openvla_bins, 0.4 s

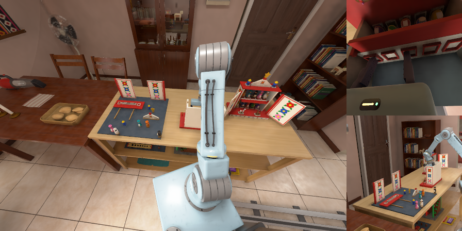R 188 -22 773, -4 86 51, 99 9 -7, 62. Base. Head -19 49. Camera 711, 0 -65 -76

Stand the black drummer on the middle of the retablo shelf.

129 121 120 128 128 128 219 128 128 128 128 128
